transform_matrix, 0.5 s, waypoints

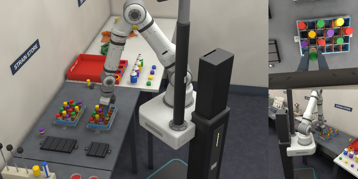R 313 296 100, 12 8 -99, 59 -81 0, 21. Base. Camera -846 1051 1190, 63 -52 -57, -66 -75 -4
matrix: 0.798 0.591 0.117 0.313 0.585 -0.807 0.083 0.296 0.143 0.002 -0.990 0.100; gripper: 0.021
base: 0.000 0.000 0.000

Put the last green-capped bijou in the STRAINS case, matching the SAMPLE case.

matrix: 0.798 0.591 0.117 0.313 0.585 -0.807 0.083 0.296 0.144 0.002 -0.990 0.071; gripper: 0.013
